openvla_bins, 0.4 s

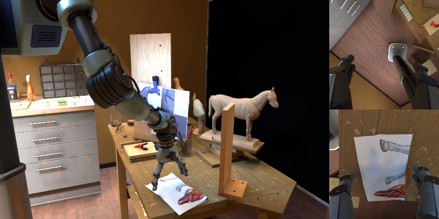R 21 276 1006, 10 95 31, 80 -26 54, 126, tips 0 -73 145, 12 70 147, -12 73 146. L -687 -341 1246, 1 97 25, 90 10 -42, 126, tips 0 75 145, 12 -74 147, -12 -74 147. Camera 1353, -1 -97 -25

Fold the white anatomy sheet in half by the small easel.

126 134 134 131 130 122 230 128 131 128 128 124 128 128 122 128 128 128 128 128 128 128 255 128 128 128 128 128 128 128 128 128
